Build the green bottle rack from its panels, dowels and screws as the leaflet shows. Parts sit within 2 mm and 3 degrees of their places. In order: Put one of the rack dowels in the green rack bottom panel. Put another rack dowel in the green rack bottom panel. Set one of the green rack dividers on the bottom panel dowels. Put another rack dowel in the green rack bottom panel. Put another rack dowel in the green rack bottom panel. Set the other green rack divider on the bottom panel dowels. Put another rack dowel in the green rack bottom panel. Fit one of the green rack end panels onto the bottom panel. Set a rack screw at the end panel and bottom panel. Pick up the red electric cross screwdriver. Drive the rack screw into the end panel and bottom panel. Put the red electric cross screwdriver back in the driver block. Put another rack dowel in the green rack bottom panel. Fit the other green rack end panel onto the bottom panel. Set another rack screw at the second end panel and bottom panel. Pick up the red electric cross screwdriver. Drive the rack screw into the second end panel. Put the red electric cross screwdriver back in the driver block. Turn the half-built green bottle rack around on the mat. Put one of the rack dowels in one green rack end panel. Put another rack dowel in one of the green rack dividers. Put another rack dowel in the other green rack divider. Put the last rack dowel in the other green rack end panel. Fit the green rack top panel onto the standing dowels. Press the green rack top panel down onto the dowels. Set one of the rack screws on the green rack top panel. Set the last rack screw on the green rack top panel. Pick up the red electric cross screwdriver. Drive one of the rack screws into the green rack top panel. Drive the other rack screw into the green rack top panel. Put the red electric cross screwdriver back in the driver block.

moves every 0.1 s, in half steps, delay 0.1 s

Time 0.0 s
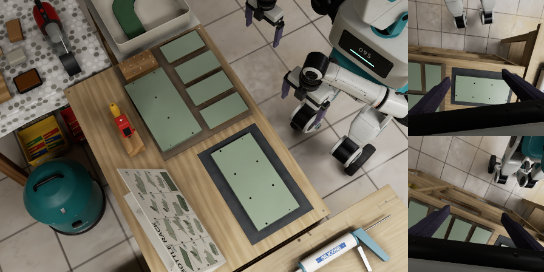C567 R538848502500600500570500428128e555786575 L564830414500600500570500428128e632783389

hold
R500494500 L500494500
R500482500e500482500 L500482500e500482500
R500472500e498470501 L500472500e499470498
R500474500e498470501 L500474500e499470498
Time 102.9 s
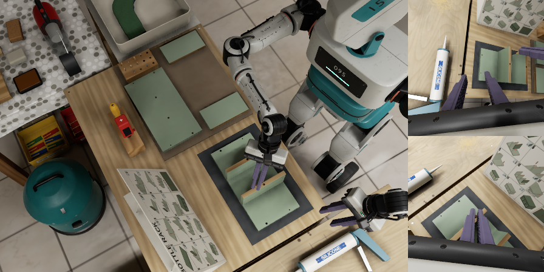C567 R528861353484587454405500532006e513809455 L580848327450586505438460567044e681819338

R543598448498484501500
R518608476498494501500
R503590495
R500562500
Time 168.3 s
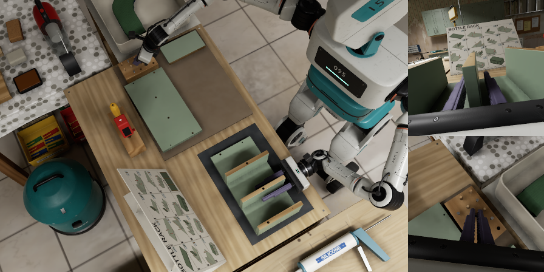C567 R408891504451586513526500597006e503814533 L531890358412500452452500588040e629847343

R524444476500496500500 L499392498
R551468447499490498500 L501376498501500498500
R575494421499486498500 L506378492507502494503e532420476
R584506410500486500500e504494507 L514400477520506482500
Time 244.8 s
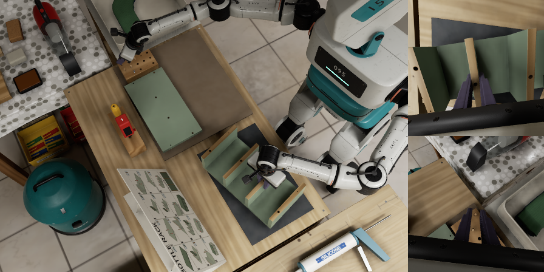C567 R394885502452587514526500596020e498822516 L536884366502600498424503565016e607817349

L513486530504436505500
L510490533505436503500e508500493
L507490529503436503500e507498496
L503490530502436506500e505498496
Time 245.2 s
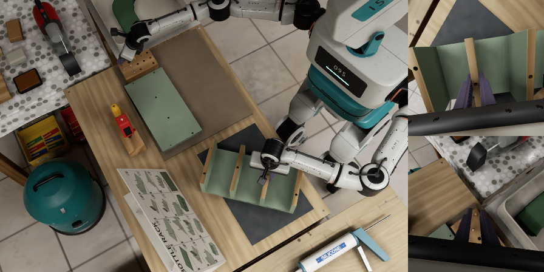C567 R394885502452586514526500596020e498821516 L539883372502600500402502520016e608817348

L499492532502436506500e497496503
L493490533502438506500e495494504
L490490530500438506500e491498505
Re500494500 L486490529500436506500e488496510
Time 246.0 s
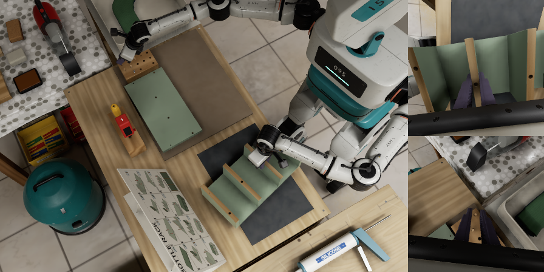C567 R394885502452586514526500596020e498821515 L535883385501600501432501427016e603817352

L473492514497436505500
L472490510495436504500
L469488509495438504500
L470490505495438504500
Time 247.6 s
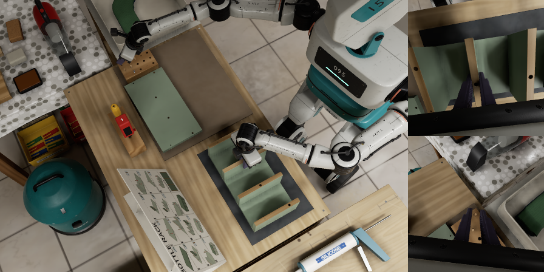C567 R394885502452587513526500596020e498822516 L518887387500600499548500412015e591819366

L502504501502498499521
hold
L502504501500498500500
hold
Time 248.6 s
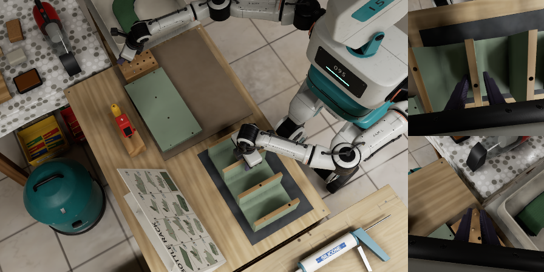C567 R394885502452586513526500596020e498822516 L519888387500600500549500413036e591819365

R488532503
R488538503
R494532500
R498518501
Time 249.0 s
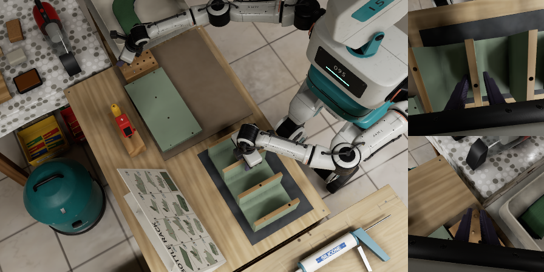C567 R392891503452587513527500596020e497824510 L519888387500600500549500413036e591819365

hold
hold
R500500500500500500480
hold
hold
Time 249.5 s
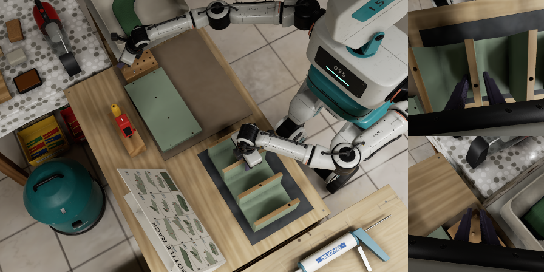C567 R392893503452586513526500596020e497826509 L519888387500600500549500413036e591819365

hold
hold
hold
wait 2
R500478500 L500478500
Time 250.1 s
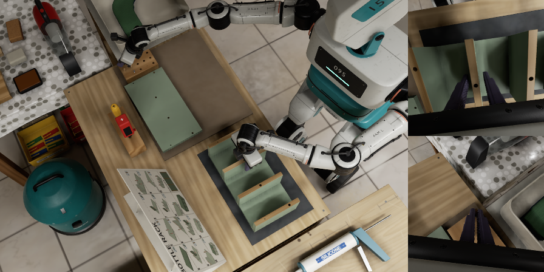C567 R392893503452587513526500596006e497826509 L519888387500600500549500413036e591819365

R501454498 L500452500
R508436493500498500500 L500422500e501452502
R520434482500494500500 L503408497500502500500
R537452464499488498500 L518418482494520502500
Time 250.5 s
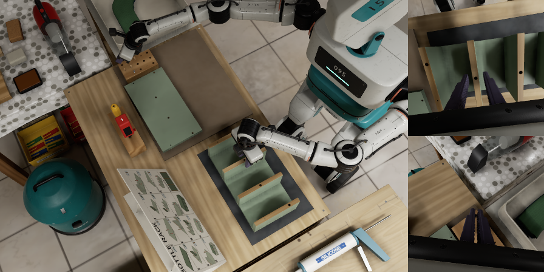C567 R393882501451586513525500597006e498822513 L519875387499600500549500413036e591814365

R555472446499482498500 L533436463490538501500
R568478434500478500500e517486566 L545446447488552501503
R579478422500474500500e519488557 L562458429482574503500
R591478413499470498500e517492543 L579470414477594507504
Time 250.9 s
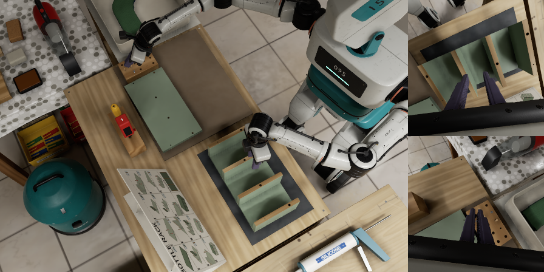C567 R406876489449586506511499599006e501818527 L527861378496600492518493402036e597805359

R594478408499468496500e516492533 L585478408475600505500
R594480408499468498500 L586480410475600505500
R594484409499470498500 L583482413474602504500
R594486409499470498500 L583482413474602504504e646510452
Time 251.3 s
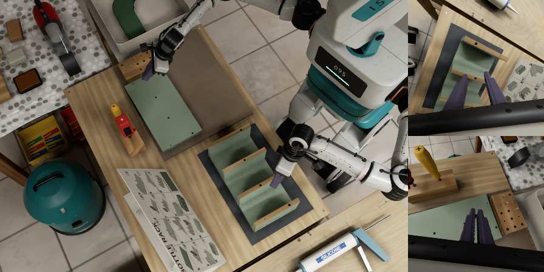C567 R426871470449586495488499599006e504816534 L545856358480596482448474419040e622803341

R592488410499470498500 L579482416476598503500e649514468
R589492413499470498500 L577482423476592505500e644524484
R582494419499472498500 L573486428478588504500e631526499
R578492425499474498500 L569486431478584504500e618520511
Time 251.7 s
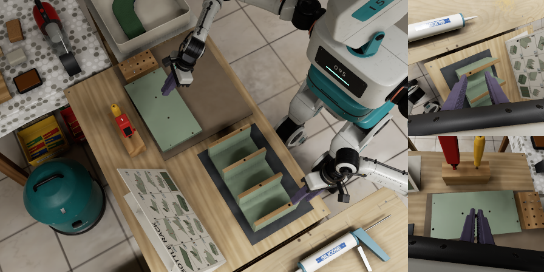C567 R446868451452586483466499594006e504816533 L563852340463592485410461480044e655807334

R578492425499474498500 L568484434478582504500
R583494421499472498500 L568484434478582504500
R588494417499472498500 L563488439480574504500
R593492414500470500500e485486450 L549490454484558503500
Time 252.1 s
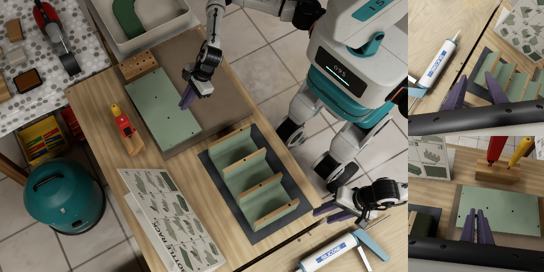C567 R464867434457587474448500585006e501815527 L578849326454589497419459541044e678812337

R595492411500468500500 L531494472490538501500
R597492411499470498500 L513498488496518499500
R597492411499470498500
R597490411500468500500 L500500500
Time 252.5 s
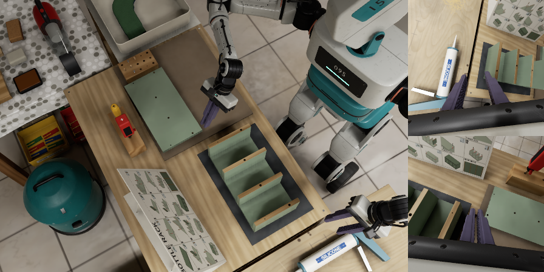C567 R485865415464587465430500571006e498813514 L583848321453588503431461561044e683813339

R597490411498468501500
R597492411498468499500e502492416
R597494411499468498500e507490412
R599494412500470500500e512490413
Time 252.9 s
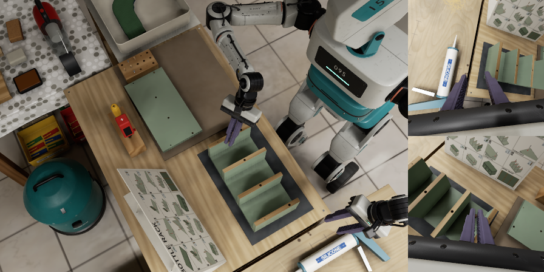C567 R507863395474587458415500552006e497812496 L584848321453588503431461561044e683813339

R599498412498470501500e519492411
R597500413498468501500e526498411
R597502413499468498500
R599504412499470498500
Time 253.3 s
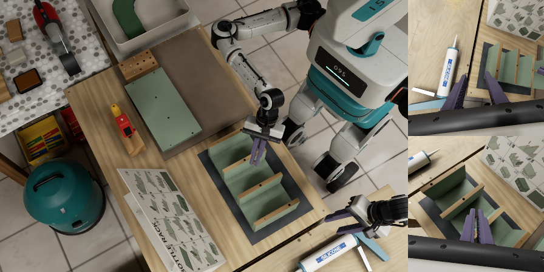C567 R529863376484587453405499531006e501810475 L584848321453588503431461561044e683813339

R596506415498470501500
R591506421498470501500
R579506430498474499500
R558504449498482499500
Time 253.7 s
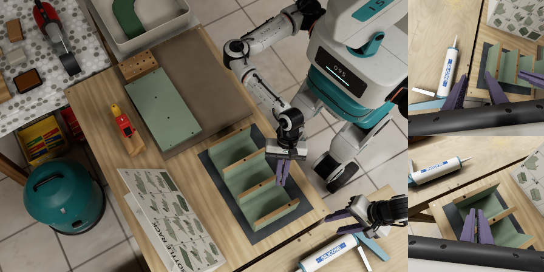C567 R549864358495587451400500509006e511811456 L584848321453588503431461561044e683813339

R535502469498490501500
R512502486
hold
R498500501499500498500
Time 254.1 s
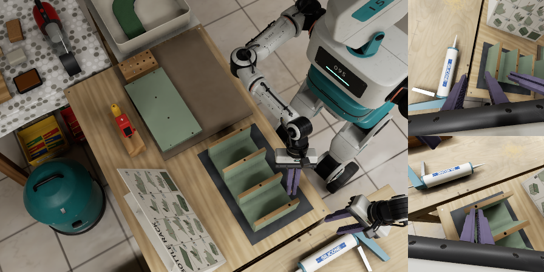C567 R556865352499587450400500502006e517812449 L584848321453588503431461561044e683813339

hold
hold
R501506483
R500516465
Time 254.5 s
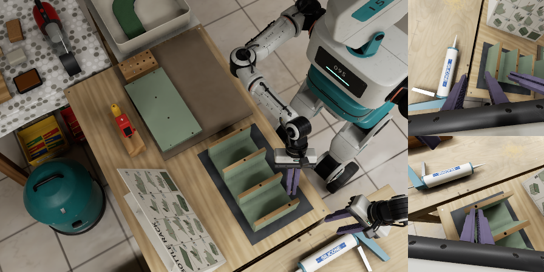C567 R556865352499587450400500502006e517813449 L584848321453588503431461561044e683813339

R500524458
R499526463
R500522479
R500516494
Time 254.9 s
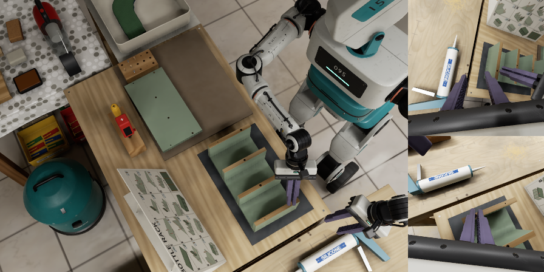C567 R556870343499587450400500502006e522815444 L584848321453588503431461561044e683813339

R500516500
R500518500
R499512498
R502508499502498499500
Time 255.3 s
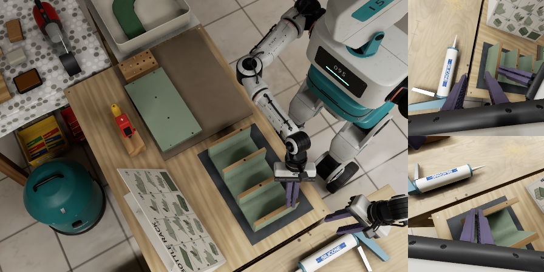C567 R556873343499586450400500502006e522817444 L583848321453588503431461561044e683813339

hold
hold
R502516499e503500495
R501526498
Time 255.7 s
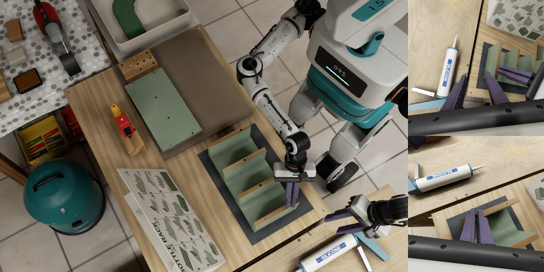C567 R556873343499587450400500502006e522817444 L584848321453588503431461561044e683813339

R501532498502500501500
R501536498504500501500
R501534498
R501530498 L499502496500500500500
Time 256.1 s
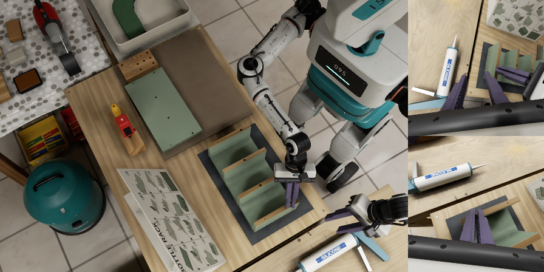C567 R556875343499586450400499502006e523817443 L584847321453588503431461561044e683813339

R502518499502500499500
R502506501500500500511
R502504501
hold
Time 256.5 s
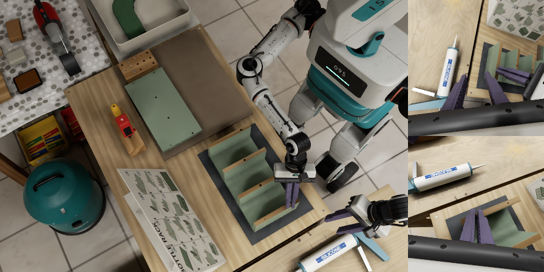C567 R556875343498586449400499502006e522818444 L584848321453588503431461561044e683813339

R502504501
hold
hold
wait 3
R498478501 L485514513498506492487
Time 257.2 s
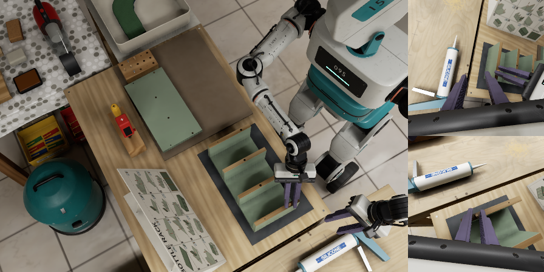C567 R556875343499586450400499502017e522818444 L584848321453588503431461561044e683813339

R493456506499502498500 L467530529495514485465
R462458534499512498500 L444546550494522473500
R431470562500522500500 L429560563492528465466e376486474
R411482581500528500500 L421566570488532460500
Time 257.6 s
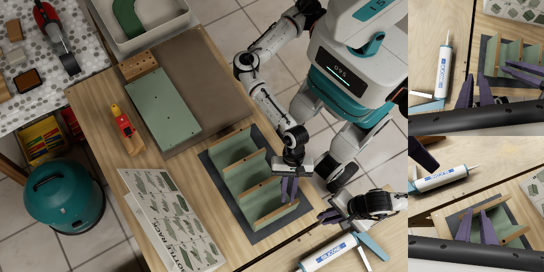C567 R551868348496586450400500508017e519814447 L575855329467594505435474571002e672813335

R405490587502530499500e442484580 L422564569488532460500
R401496590502532499500 L431558562490528465500
R402500592502532499500 L444548550492522473500
R404502591502532499500 L469540528495514485500
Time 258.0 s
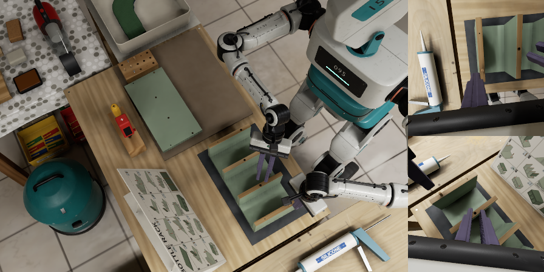C567 R530865367485586452405500531017e506811464 L559869343496600501448497585000e639810335

R404502591502532499500 L490536509
R404506591502532501500 L500536500
R403510589501532502500 L500544500
R401514590502532499500e486500588 L502556499
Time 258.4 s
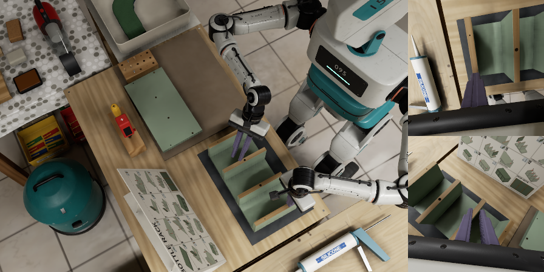C567 R509866388473586457415500553017e499812484 L556873345499600499452501588000e630812337

R399514588502532499500 L502560499
R400512586502532499500 L502556499
R401516588502532499500
R401516588502532499500 L502538499
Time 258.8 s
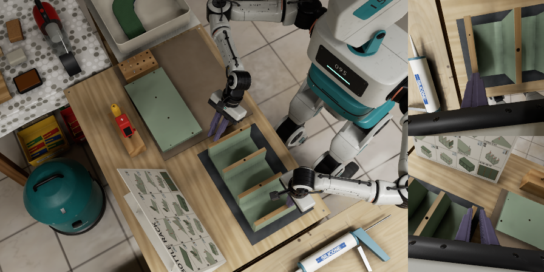C567 R487868408464586464430501572017e497813503 L556875345499600499452501588000e631813337

R401514588502532499503 L500524500
R401512588502532499500 L500514500
R403510589502532499500e513500557 L500506500e500496500
R404510591501532502500e514496548 L500504500e504494499
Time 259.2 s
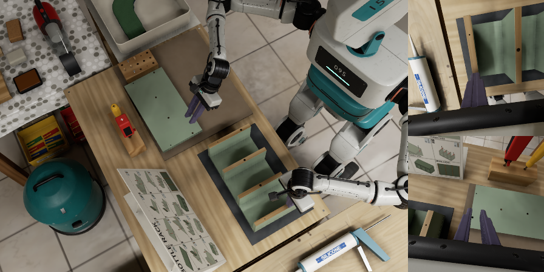C567 R466871428457587475450501586020e499816519 L556875345500600499452501588000e630813337

R404510591501532502500
R405512593500532500500
R406512592500530500500
R408514592501530502500
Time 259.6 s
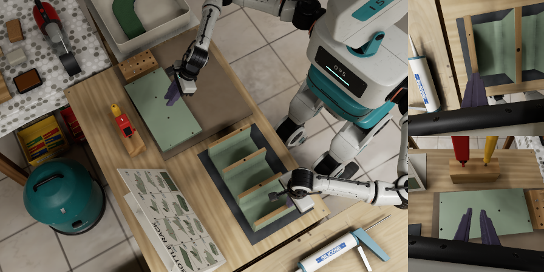C567 R444873449453587485472501596020e501816528 L556875345500600500452501588000e630812337

R406516592501532502500
R406520592502532499500
R408522592500532500500e496500493
R410522589501532502500
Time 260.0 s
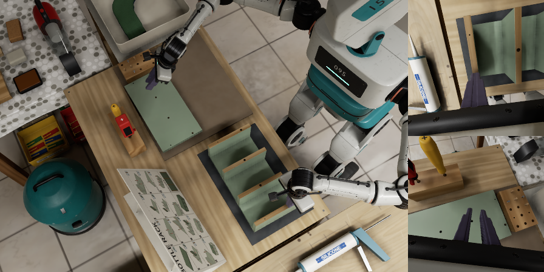C567 R424877469451587498495500600020e502818531 L556875345500600500452501588000e630812337

R410524589501530502500
R414528584501528502500
R421524578501526502500
R440518557501520502500
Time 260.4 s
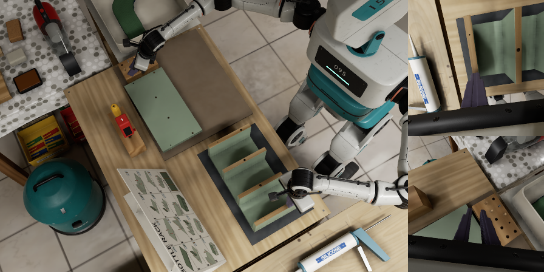C567 R405883489451587509518500598020e500819525 L556875345500600500452501588000e630812337

R460512535501514502500
R479506515
R494502502
hold
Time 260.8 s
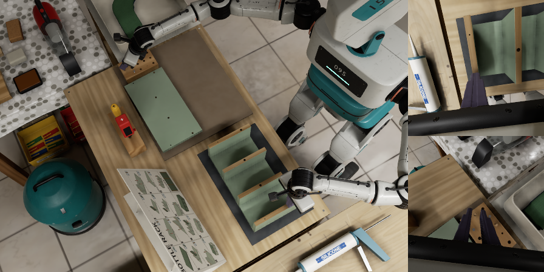C567 R397885496452587513527500596020e498821517 L556875345500600500452501588000e630812337

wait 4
R499500498
hold
hold
R492518500
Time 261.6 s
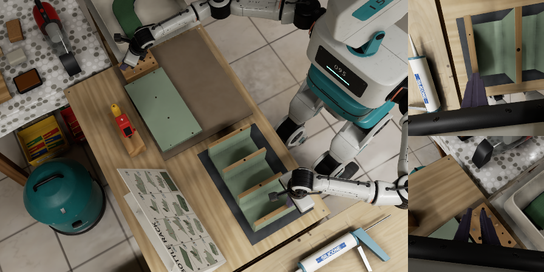C567 R397885495452587513526500596020e498821517 L556875345500600500452501588000e630812337

R486534502
R490538503
R496532501
R498520499
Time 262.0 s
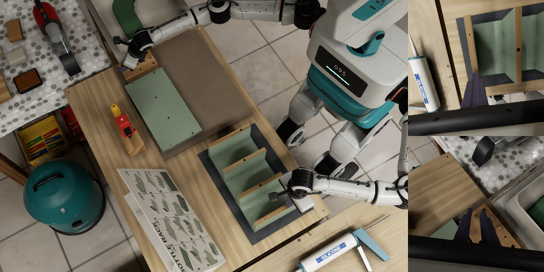C567 R396890496452587513526500596020e498824514 L556875345501600500452501588000e630812337

hold
hold
R501500502502500499480
hold
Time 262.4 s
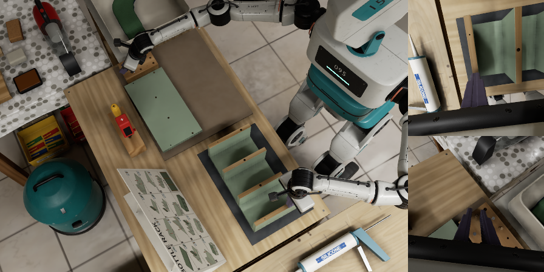C567 R395893496452587513526500596020e498825513 L556875345500600500452501588000e630812337

hold
hold
R499500498
hold
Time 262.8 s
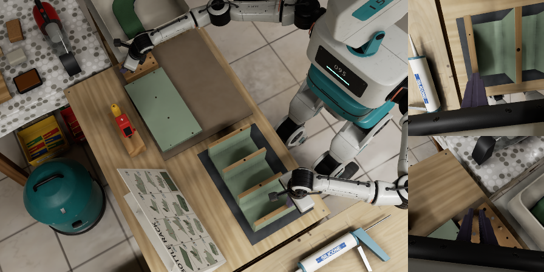C567 R395893496452587514526499596007e498825512 L556875345500600500452501588000e630812337

hold
hold
R500476500 L502480499
R501452498 L508454498502498508524
R513438488498498501500 L531430485508490527500
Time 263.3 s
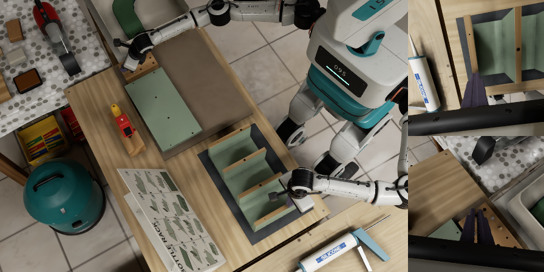C567 R395891496452587514526499596006e498824513 L556874345501600500452500588000e630812337

R528436475498494501500e507466544 L559422472514482546540
R556452450500484500500 L569422467514478554540
R580474426502478499500 L568426469515480552536
R590486415500476500500 L551440476513484542500
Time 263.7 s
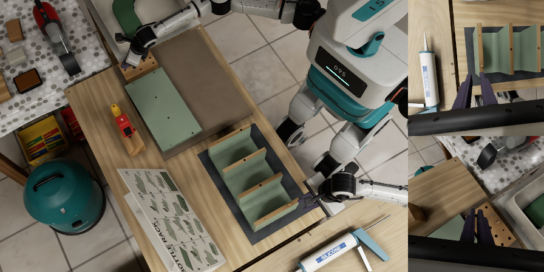C567 R402879490451586510520500598006e499818522 L567858340471595505445479581030e659812333

R596488409499474498500 L536458481509488531500
R600486408499472496500 L520478490505494517500
R599486406499472498500e504490507 L507492496
R599486406499472498500e499490496
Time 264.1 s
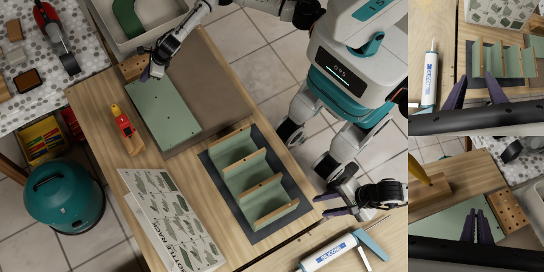C567 R423875471449586501501500600006e502817530 L575848336447585508446460574044e681815338

R599486406499472498500e494494485
R601486405499474498500e491496476
R601484403499474498500e488492468
R599486406499472498500e487492458
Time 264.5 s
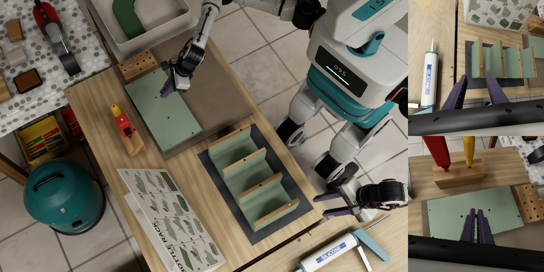C567 R445871450450586491481500598006e501815528 L575847336447585508446460574044e682814338

R599484406499472498500e486490454 Le498500501
R602484407499472498500e487490448
R602484407499472498500
R600486408500472500500
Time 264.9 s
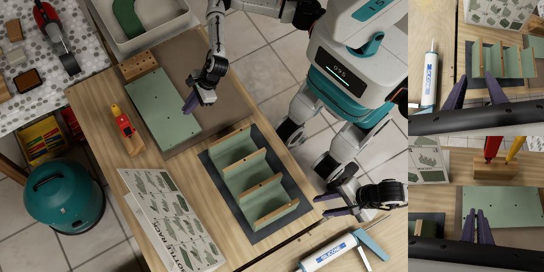C567 R467868430454587480461500592006e499813518 L575847336448585508446460574044e682814338

R600484408500474500500
R602484407500474500500
R602488407499472498500e503484412
R602492409499472498500
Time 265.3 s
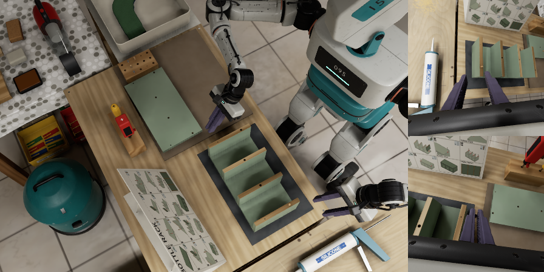C567 R490864410458586472443499582006e497811500 L575848336448585508446460574044e682814338

R602494409500472500500
R602496409500472500500
R602500407498472499500
R599506412498474499500
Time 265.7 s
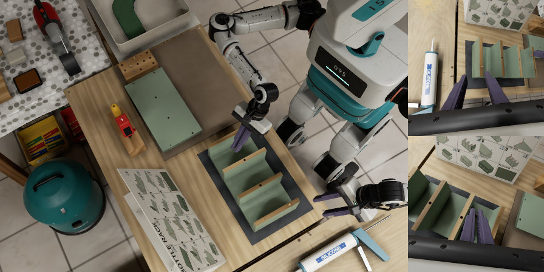C567 R512863389465587465427499568006e500809479 L575848336448585508446460574044e682814338

R593508418498476501500e538496418
R572506435498480501500
R550504456499486498500
R527504477499492498500
